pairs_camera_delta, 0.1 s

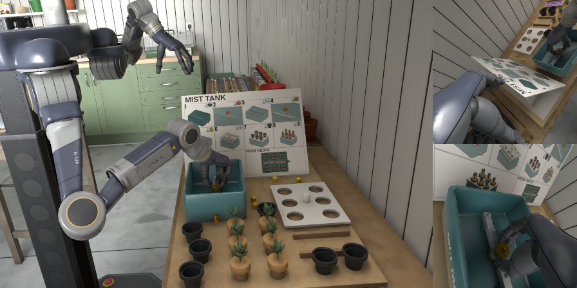R -3 124 1031, 7 93 37, 67 -32 67, 22, tips 14 28 124, 24 65 125, 6 65 125, -10 41 57, -21 41 52. L -154 -257 1220, 6 93 36, -91 -9 40, 96, tips 15 12 123, 21 -106 124, 4 -106 125, -13 -107 122, -28 -104 102. Base. Camera 560, -6 -93 -37

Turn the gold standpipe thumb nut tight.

R: position x=+0 y=+0 z=+0 rotation rx=+1.1 ry=+16.4 rz=+6.6 grip=-15 thumb thumb_x=+3 thumb_y=+12 thumb_z=-3 index index_x=-1 index_y=-6 index_z=-2 middle middle_x=+0 middle_y=-5 middle_z=-2 ring ring_x=+0 ring_y=+1 ring_z=-1 little little_x=+0 little_y=+1 little_z=-1 | L: position x=+0 y=+0 z=+0 | base forward=+0 left=+0 turn_left=+0.0
